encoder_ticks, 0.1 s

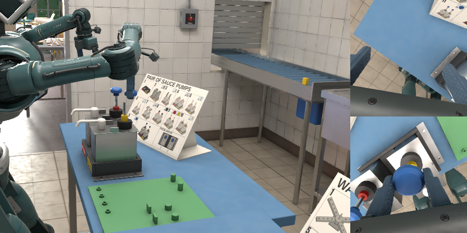R joints 101 19 -84 92 -79 99 -85, 443 -31 288, 0 0 -100, -35 -94 0, 42. L joints 115 84 -89 115 -84 107 -124, 367 413 317, 15 6 -99, 43 -90 1, 107. Torso joints 426. Base. Camera 97 -1418 623, 33 90 -28, 94 -34 4
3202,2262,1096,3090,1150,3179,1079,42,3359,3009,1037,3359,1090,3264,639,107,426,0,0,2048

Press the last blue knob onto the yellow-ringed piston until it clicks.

3202,2264,1096,3095,1151,3179,1082,31,3359,3009,1037,3359,1090,3264,639,107,426,0,0,2048
